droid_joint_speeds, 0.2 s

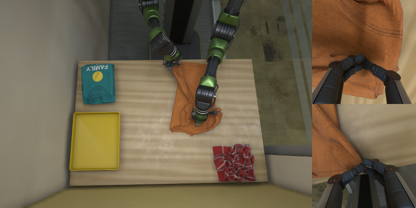R joints -10 -8 126 38 -101 121, 392 -101 48, 0 0 -100, -14 -99 0, 0, tips 0 -6 142, 12 6 144, -12 7 144. L joints -20 32 68 -14 -62 -157, 695 25 23, 0 -1 -100, 100 1 0, 0, tips 0 5 141, 12 -7 144, -12 -7 143. Torso joints 557. Base. Camera 859 -205 1093, -22 1 -97, 1 100 1

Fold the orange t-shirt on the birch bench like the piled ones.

[0.00, 0.00, 0.00, 0.00, 0.00, 0.00, 1.00, 0.000, 0.000, 0.000, 0.000, 0.000, 0.000, 0.000, 0.000, 0.000, 0.00, 0.00, 0.01, 0.00, 0.00, 0.00, 1.00, 0.000, -0.017, -0.003, 0.000, 0.020, -0.005, 0.000, 0.013, 0.000, 0.000, 0.000, 0.000, 0.00]
